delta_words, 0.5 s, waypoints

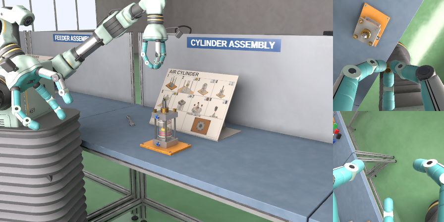R -258 198 791, 62 75 -24, -69 66 28, 86, tips 0 -51 147, 45 25 147, -45 25 147. L -45 161 1345, -3 100 -7, 29 -6 -96, 8, tips 0 11 146, 11 -6 145, -11 -6 146. Base. Camera 504, 0 24 97, 100 2 0

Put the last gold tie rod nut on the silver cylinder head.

R up 1 away 1 tipaway 0 open 1t500499500i500500500m499500500 L right 34 down 135 away 17 tipnear 1 cw 1 close 8t500488494i486508492m514508491 B500500500
